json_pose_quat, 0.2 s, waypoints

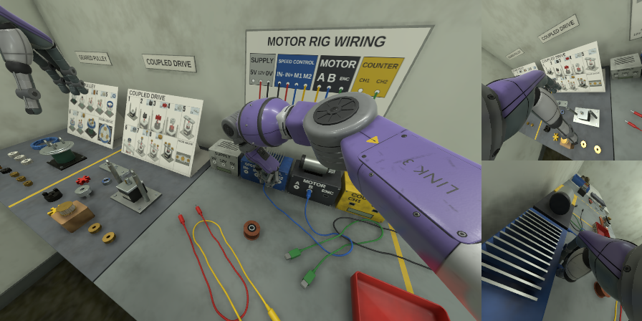R 576 -175 48, 0 0 -100, -64 -77 0, 6, tips 13 37 124, 24 58 126, 6 58 125, -10 43 56. L 543 251 363, 0 0 -100, -100 0 0, 96, tips 15 12 123, 21 -106 124, 4 -106 125, -13 -107 122. Base. Camera 183 -16 444, 79 -15 -59, -18 -98 0
{"right": {"position": [0.576, -0.175, 0.048], "rotation": [0.001, -0.939, 0.343, -0.002], "gripper": 0.006, "thumb": [0.013, 0.037, 0.124], "index": [0.024, 0.058, 0.126], "middle": [0.006, 0.058, 0.125], "ring": [-0.010, 0.043, 0.056]}, "left": {"position": [0.543, 0.251, 0.363], "rotation": [0.001, 0.707, -0.707, 0.002], "gripper": 0.096, "thumb": [0.015, 0.012, 0.123], "index": [0.021, -0.106, 0.124], "middle": [0.004, -0.106, 0.125], "ring": [-0.013, -0.107, 0.122]}, "base": [0.000, 0.000, 0.000]}

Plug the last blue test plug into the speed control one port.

{"right": {"position": [0.574, -0.175, 0.047], "rotation": [0.000, -0.940, 0.342, -0.001], "gripper": 0.000, "thumb": [0.015, 0.037, 0.124], "index": [0.024, 0.059, 0.125], "middle": [0.006, 0.060, 0.125], "ring": [-0.010, 0.042, 0.059]}}
